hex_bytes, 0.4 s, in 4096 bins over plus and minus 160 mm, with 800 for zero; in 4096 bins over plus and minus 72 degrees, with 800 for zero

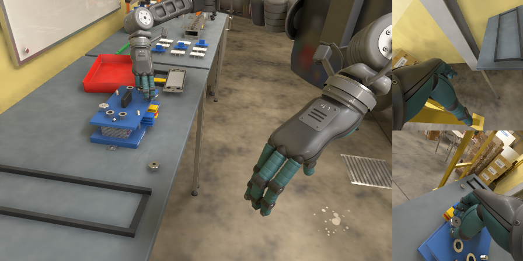R -131 442 860, 2 100 0, 18 0 -98, 32, tips 15 23 124, 25 70 125, 7 71 125, -10 43 56. L 146 304 325, 0 100 0, 85 0 53, 96, tips 15 12 123, 21 -106 124, 4 -106 125, -12 -107 122. Base. Camera 533, 3 56 83, 100 -5 0

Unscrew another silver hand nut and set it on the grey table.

8097FF8017F9801BDFA6B8008008007F380C8008008008008017F185B800800800800800800000800800800800800800800800800800800800800800800
